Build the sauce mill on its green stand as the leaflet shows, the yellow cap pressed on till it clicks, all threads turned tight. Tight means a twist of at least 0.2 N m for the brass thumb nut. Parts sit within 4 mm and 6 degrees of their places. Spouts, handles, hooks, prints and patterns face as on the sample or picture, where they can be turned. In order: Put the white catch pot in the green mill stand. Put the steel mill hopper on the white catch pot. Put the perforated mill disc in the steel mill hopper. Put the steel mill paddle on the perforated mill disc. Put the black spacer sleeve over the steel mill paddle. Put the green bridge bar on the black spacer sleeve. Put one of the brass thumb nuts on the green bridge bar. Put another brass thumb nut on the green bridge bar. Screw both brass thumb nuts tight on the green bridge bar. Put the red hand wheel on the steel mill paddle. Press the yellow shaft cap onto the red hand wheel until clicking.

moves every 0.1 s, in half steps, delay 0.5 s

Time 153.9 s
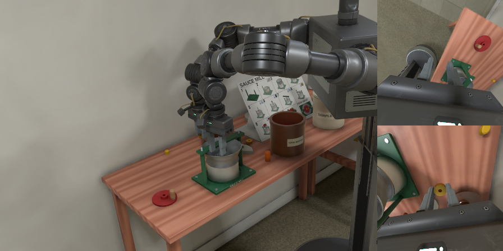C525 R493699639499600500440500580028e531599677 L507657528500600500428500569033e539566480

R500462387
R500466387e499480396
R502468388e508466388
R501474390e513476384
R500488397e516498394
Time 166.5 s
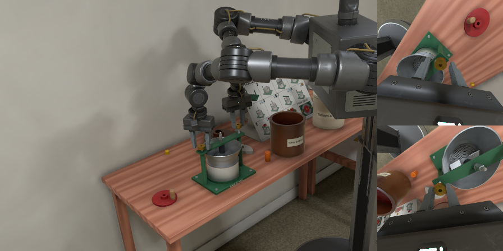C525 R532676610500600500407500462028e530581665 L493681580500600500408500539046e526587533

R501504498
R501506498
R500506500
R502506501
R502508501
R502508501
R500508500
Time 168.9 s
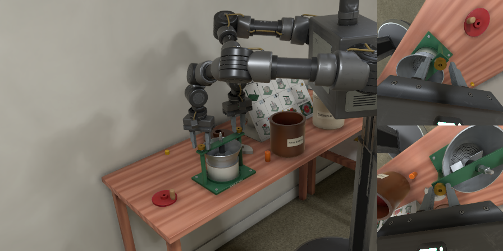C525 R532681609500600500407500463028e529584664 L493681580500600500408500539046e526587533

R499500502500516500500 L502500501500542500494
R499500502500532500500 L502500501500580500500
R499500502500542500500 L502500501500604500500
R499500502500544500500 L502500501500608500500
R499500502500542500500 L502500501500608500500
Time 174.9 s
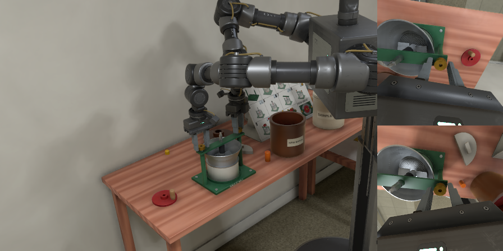C525 R532681610500600499555501584037e531569655 L493681580500600500414500450037e526592532

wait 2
R502500501500544500500 L502500501500540500500
R502500501500588500500 L502500501500580500500e502478507
R500500500500612500500 L502500501498600499500
R500500500501614498500e498510506 L502500501500602500500
R500500500501616498500 L502500501500602500500e506472512
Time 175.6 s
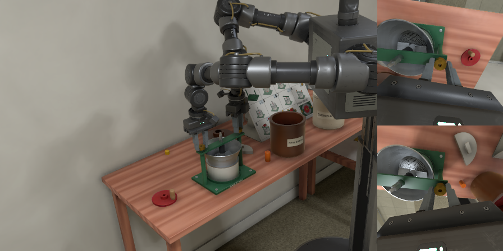C525 R532681610500600499555501584028e531569656 L493681580499600500414500450028e526592532

R500500500500614500500 L502500501500602500500
R500500500498614499500 L502500501500604500500
R500500500498614499500e498512506 L502500501498604499500
R500500500498614499500 L502500501500602500500e503490510
R500500500498616499500 L502500501500602500500e500500500
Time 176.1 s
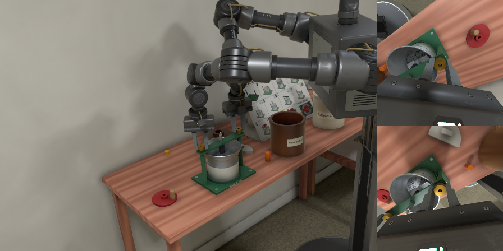C525 R532681610500600499598500521028e531571657 L493681580499600500402499517028e526588534

R500500500500614497500 L502500501500602500500e498506499
R500500500498614499500 L502500501500602500500
R499500502498614499500 L502500501500600500500e500500503
R499500502498614499500 L502500501500602500500e499506502
R499500502498614499500 L502500501500602500500
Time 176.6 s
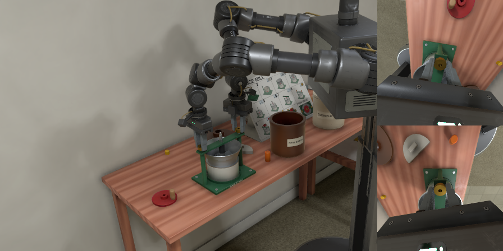C525 R532681610499600500577500436028e530574659 L493681580500600500445500584028e528582536

R499500502500614500500 L502500501500602500500e500500500
R499500502500614500500 L502500501500600500500e498506499
R499500502500616500500 L502500501500602500500e498506499
R499500502500614500500 L502500501500602500500e500502500
R499500502500614500500 L502500501500604500500e500502500
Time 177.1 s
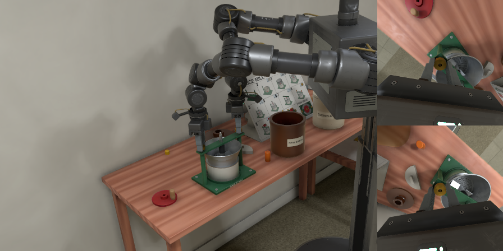C525 R532681609500600500478500402028e529578661 L493681580500600500539500592028e528582536

R499500502500614500500 L502500501500602500500e500500500
R500500503500616500500 L502500501500602500500e500500497
R500500503500614500500 L502500501500600500500e500500497
R500500503500614500500 L502500501500602500500
R500500503500612500500e500506507 L502500501500602500500
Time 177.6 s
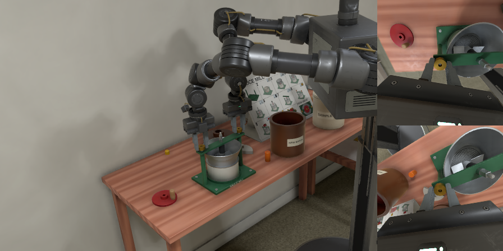C525 R532681609500600500410500456028e529581662 L493681580500600500593500536028e528582536

R500500503498606499510 L502500501502596501510
R500500503500570500509 L502500501502562501509
hold
L500500500500504500500
R501500498498492499500 L498500499500492500500
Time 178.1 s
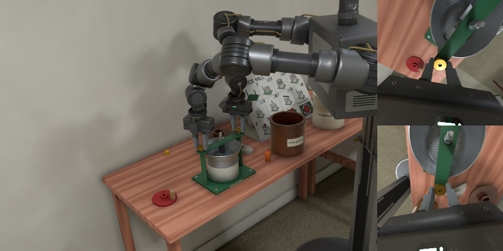C525 R532681609500600500420500560028e529585664 L493681580500600500582500442028e528582537

R501500498498454499500 L498500499500458500500
R501500498500414500500 L500498500500422500500
R500500500500392500500e500484493 L500500500500402500500
R501500498500386500500 L500500500500398500500
R500498500499384502500 L500500500500396500500
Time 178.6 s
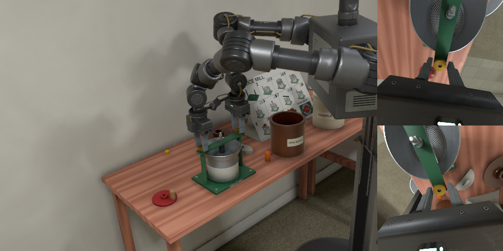C525 R532681610500600500451500587037e529586664 L493681580500600500555500417037e529579538

R500500500499384502500 L500500500500398500500
R500500503500384503500e502484494 L500500500500396500500
R500500500502384501500 L500500500500396500500
R501498498500386500500 L503500500500398500500
R501498498500386500500 L501498498500398500500
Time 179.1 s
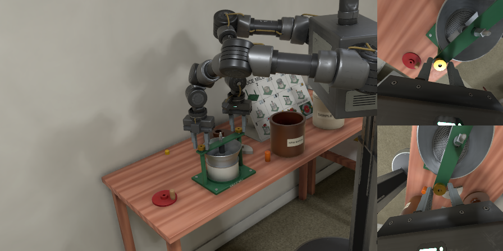C525 R532681609500600499403501526037e529584664 L493681580500600500596500473037e527583536

R500500500499386502500e502484494 L500500500500398500500e498514499
R500500500499384502500 L499500502500396500500e500502503
R499500502500386500500 L502500501500398500500e500498500
R502500501502384501500 L503500500500396500500e500498500
R501500498500384500500 L501500498500396500500e500498500
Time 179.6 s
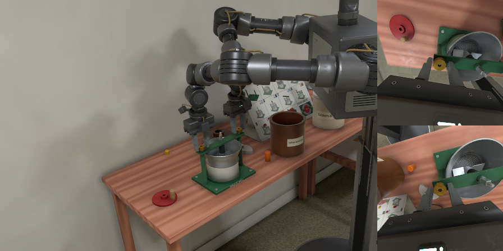C525 R532681610500600499427500432037e529581662 L493681580500600500580500560037e526590533

R501498498499386502500 L500500500500396500500e500500500
R500500500499386502500 L500500500500396500500e500500500
R500498500500386500500 L500498500500398500500e500500500
R500500500500384500500 L500498500500396500500e500498500
R500500500500384500500 L500502500501396498500e500500500
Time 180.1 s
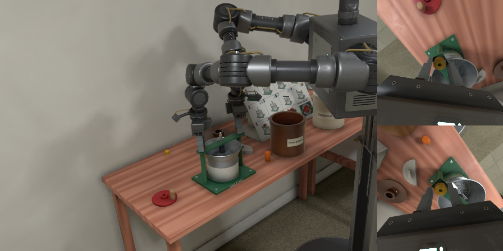C525 R532681610500600500518500402037e530577660 L493681580500600500503500600037e526591533

R500500500499386502500 L500500500501398498500e500502500
R500498500499386502500 L500498500500398500500e500498500
R502500501500386500500 L502500501498396499500e500500503
R500500500500384500500 L502500501500396500500e500498500
R500500500500384500500 L500500500500396500500e500498500
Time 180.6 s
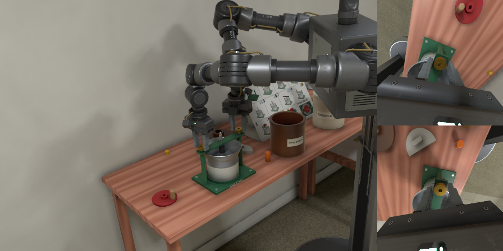C525 R532681610500600499593499463037e530574658 L493681580499600500422499563037e526591533

R500500500499392502500 L500498497500402500500
R500500500500430500500 L501500498500436500500e500504500
R500498500500470500500 L500500500
hold
R500500500500500500486 L502500501500500500485
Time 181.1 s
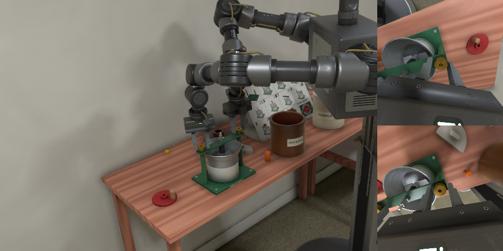C525 R532681610500600499581500558037e531570656 L493681580500600500402500479037e526591533

hold
hold
R503500500
hold
hold
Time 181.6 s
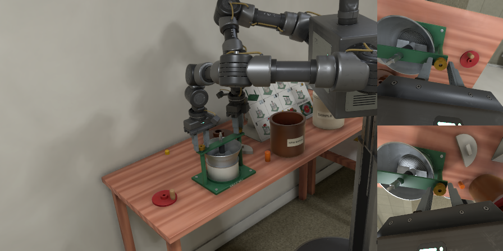C525 R532681610500600499550500587037e531569655 L493681580500600500417500444037e526591533

R503500500500546500494 L502500501501542498500
R503500500500590500500 L502500501501582498500
R503500500500612500500 L502500501500602500500
R501500498500614500500e498510506 L502500501500602500500e504472511
R501500498500618500500 L502500501500604500500
R501500498500618500500 L502500501500604500500
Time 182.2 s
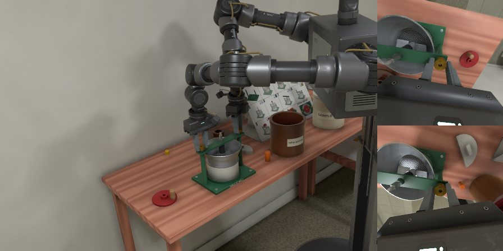C525 R531681610500600499550500586028e531569655 L493681580499600500417499444029e526591533

R501500498498618499500 L502500501498604499500
R500500497498616499500e498512509 L502500501500604500500
R500500497500616500500 L502500501500604500500e502494504
R498500499498616499500 L502500501500604500500e500502503
R498500499498616499500 L502500501500602500500e499506502
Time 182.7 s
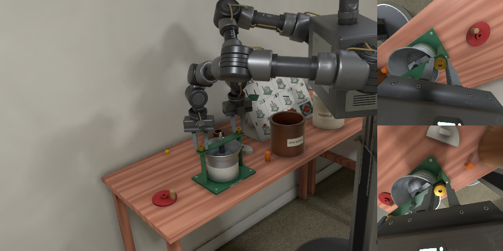C525 R532681610500600500599500515028e530572657 L493681580499600500402499521029e527586534

R498500499498616499500 L502500501500604500500e500500503
R497500500500616500500 L502500501500604500500e500498503
R497500500500616500500 L502500501500604500500e500500503
R497500500500616500500 L502500501500602500500e500500500
R497500500500618500500 L502500501500604500500e500500500
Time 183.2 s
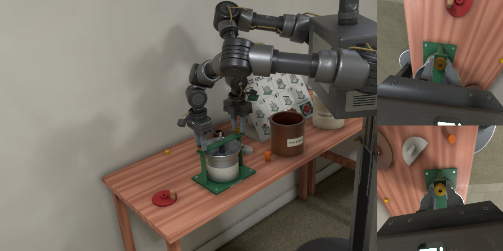C525 R532681610500600500566500424028e530575659 L493681580500600500457500590029e528582536

R496500502500616500500 L502500501500604500500e500500500
R498500503500616500500 L500500503500604500500e498508499
R498500503500618500500 L500500503500604500500
R498500503500618500500 L500500503500604500500e501496498
R499500504500616500500 L502500501500604500500e500502497
